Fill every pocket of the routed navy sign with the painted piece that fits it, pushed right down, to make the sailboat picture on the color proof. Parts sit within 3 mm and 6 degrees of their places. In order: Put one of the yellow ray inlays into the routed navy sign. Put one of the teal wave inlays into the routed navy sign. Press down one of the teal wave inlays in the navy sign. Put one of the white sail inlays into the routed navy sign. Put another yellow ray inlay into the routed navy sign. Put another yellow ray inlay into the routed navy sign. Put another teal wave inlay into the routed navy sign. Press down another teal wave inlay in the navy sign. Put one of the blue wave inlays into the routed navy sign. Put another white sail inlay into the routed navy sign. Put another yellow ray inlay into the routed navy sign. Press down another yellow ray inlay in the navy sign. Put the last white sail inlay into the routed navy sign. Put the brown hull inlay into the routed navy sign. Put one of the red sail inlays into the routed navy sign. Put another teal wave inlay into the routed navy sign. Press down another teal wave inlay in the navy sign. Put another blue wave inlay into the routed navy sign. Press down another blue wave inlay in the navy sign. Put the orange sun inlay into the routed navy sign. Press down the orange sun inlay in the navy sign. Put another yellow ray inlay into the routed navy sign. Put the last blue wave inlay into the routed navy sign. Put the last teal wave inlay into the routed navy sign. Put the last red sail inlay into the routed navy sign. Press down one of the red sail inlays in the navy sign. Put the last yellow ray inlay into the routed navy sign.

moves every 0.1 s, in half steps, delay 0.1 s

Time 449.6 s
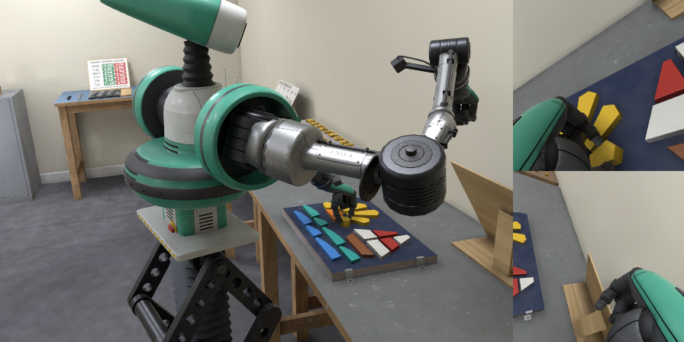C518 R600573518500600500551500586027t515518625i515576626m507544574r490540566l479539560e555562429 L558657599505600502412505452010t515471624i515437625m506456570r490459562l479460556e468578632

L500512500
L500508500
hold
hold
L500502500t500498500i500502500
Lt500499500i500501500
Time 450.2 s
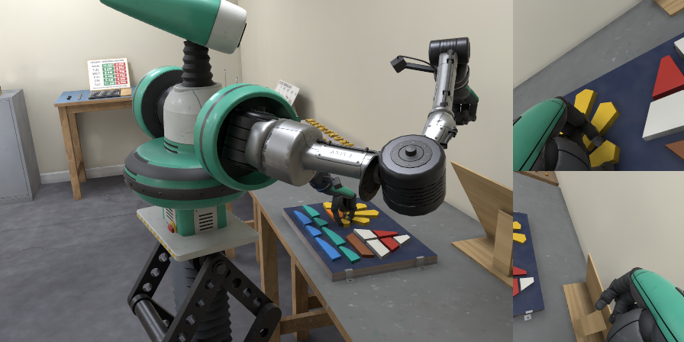C518 R600573518500600500551500586027t515518625i515576626m507544574r490540566l479539560e555562429 L558658599505600502412505452010t515471624i515437625m506456570r490459562l479460556e468579632

Lt500501500i500499500
Lt500502500i500498500
Lt500503500i500498500
Lt500503500i500498500
Lt500504500
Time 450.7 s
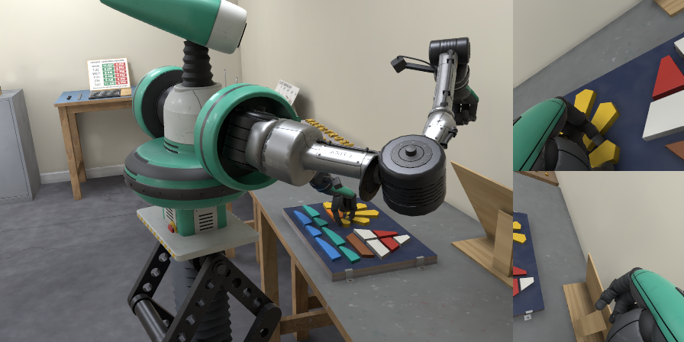C518 R600573518500600500551500586027t515518625i515576626m507544574r490540566l479539560e555562429 L558658599505600502412505452012t514472624i515434626m506456570r490459562l479460556e468579632

hold
L498490501t500504501
L498466501t500504501
L497432504500502500500t501505501i500495500m500500501r500500501l500500501e489464514
L492404511498506501500t501503500m500500502r500500502l500500502e477448522
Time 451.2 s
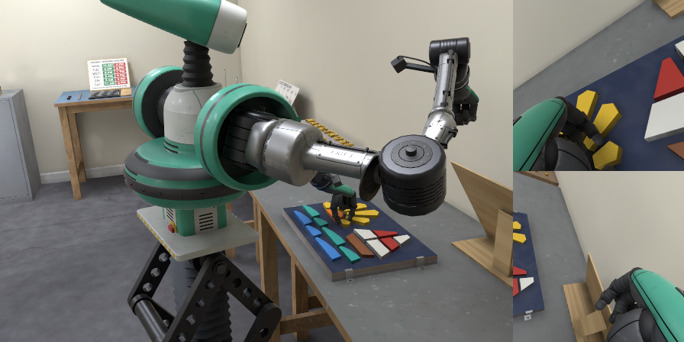C518 R600573518500600500551500586027t515518625i515576626m507544574r490540566l479539560e555562429 L558653599505600502412505452017t514476624i515433626m506456570r490459562l479460556e467576634

L485388523498512501500m500501503r500501503e460440527
L475384539499518503500i500498500m500500502r500500502l500500502e440440527
L468382549499522503500m500500502r500500502e426442523
L466384553499524503500m500500502e426444516
L466382553499524503500
